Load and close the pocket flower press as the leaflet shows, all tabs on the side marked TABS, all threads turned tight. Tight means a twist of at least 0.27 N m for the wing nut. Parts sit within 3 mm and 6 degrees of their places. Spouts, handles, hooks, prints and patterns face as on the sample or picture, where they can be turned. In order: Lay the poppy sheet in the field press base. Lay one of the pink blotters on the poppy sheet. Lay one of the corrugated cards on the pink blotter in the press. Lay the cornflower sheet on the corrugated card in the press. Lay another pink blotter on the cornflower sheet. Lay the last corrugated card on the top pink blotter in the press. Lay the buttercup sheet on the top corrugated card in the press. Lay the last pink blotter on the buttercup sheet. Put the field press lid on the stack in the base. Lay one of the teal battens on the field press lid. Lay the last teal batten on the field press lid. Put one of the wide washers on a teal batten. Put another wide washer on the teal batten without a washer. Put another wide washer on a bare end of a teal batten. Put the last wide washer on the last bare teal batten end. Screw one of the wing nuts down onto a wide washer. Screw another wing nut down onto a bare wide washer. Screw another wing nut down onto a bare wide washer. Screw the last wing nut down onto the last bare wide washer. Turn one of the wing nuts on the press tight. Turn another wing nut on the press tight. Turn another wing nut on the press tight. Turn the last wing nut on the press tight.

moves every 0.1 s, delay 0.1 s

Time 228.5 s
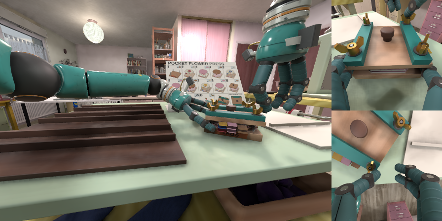C513 R558509305514599503597486520025t500481645i512523647m488523647e615442267 L536524327581542459453506412117t500568646i512434646m488435648e430496304

R485501509t500493501
R489501514t500491502
R496501516t500491502
R502501516
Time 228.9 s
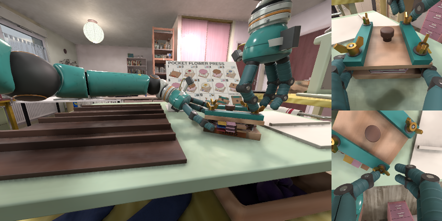C513 R555509314514599503596486523029t500477645i512523647m488523647e613442280 L538524334582542461455506411117t500568646i512434646m488435648e432496308

R508501513t500497501
R512501509
R515500503t500502500
R516500497t500503499 Lt500468503i500511502
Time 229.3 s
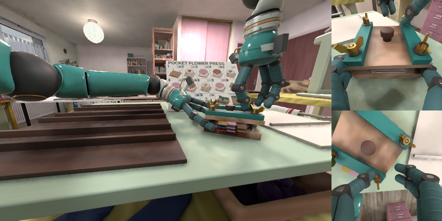C513 R558510320513599503596486523036t500470647i512523647m488523647e613443280 L538524334582542462455506411117t500568646i512434646m488435648e432496308

R513501492t500505499
R509501487t500506499
R503501484t500506499
R498500484
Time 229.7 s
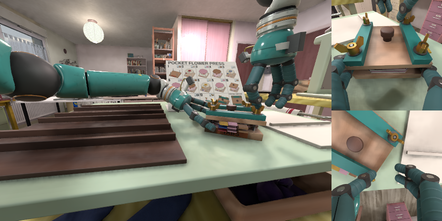C513 R563510317513599503597486522033t500473646i512523647m488523647e618444275 L538524333582542461455506411117t500568646i512434646m488435648e432497308

R498500489
hold
hold
Rt500497501
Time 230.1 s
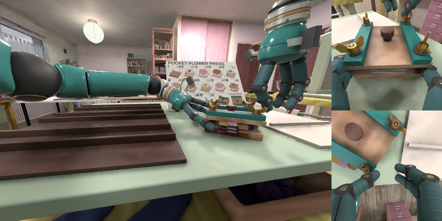C513 R563510313513599503597486522027t500479645i512523647m488523647e619443274 L538524333582542461454506411117t500569646i512434646m488435648e432497308

R498500499500498500500t500502501i500496500m500495500
R498493499499491500500t500502500i500497500m500495499
R497487499499482500500t500513496i500489497m500487496e500493497
R496489500499467500500t500524489i500481493m500480492e501494496
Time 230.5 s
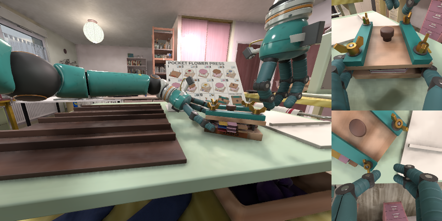C513 R563507313513599504594486531022t500480645i512520646m488519647e619443274 L538524333582542461454506411117t500569646i512434646m488435648e432496308

R496496500498454500500t500521490e504499495 Lt500468503i500510502m500533502
R496500500498449500500t500490504i500506503m500507503e506504495
R497501500498448500500e506505495
R497501500498447501500i500511504
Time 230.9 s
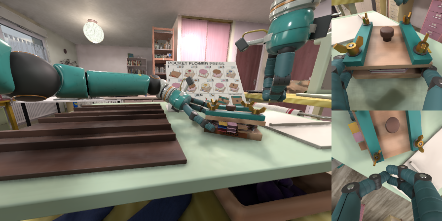C513 R561506313509599509553488584001t500492641i512510644m488509644e620442272 L538525334582542461455506411117t500569646i512434646m488435648e432497308

R497500500498447501500
R498500500498448500500e504502495 Lt500469503m500532502
R497500500498448500500
R497500501498447500500
